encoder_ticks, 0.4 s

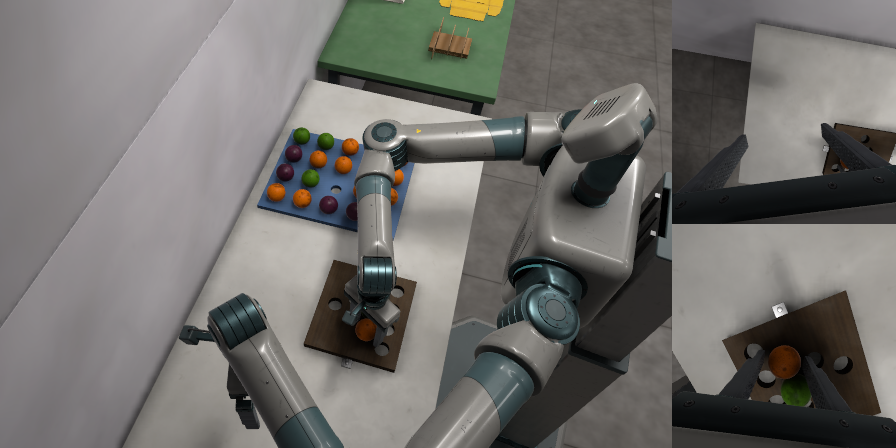R joints 80 -13 -98 99 79 -86 47, 380 211 839, 1 0 -100, 92 -40 1, 67. L joints 104 75 -85 106 -82 106 -124, 502 505 1073, 0 0 -100, 41 -91 0, 128. Torso joints 685. Camera 244 782 2079, 21 -54 -81, -92 -39 2
2962,1905,939,3179,2946,1066,2578,67,3227,2901,1077,3251,1119,3255,642,128,685

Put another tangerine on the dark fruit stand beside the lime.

3010,1964,997,3259,2999,1024,2634,67,3227,2901,1077,3251,1119,3256,643,128,685
